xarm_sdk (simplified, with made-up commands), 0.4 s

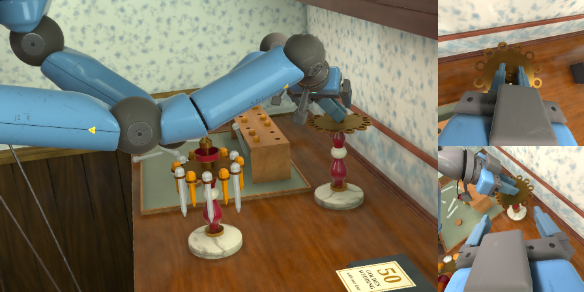R 701 257 310, 14 78 -61, 98 -18 0, 94. L 738 395 232, 67 -3 -74, -5 -100 0, 26. Base. Camera 704 -837 637, -20 91 -36, 98 18 -8
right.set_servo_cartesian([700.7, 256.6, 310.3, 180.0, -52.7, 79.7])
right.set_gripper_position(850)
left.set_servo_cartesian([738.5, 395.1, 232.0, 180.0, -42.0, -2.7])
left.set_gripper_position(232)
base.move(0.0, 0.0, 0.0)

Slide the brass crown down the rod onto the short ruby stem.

right.set_servo_cartesian([699.3, 256.4, 311.3, 179.9, -52.7, 79.8])
left.set_servo_cartesian([737.6, 393.6, 230.0, 180.1, -42.0, -2.8])
left.set_gripper_position(89)
base.move(-0.1, 0.1, 0.0)
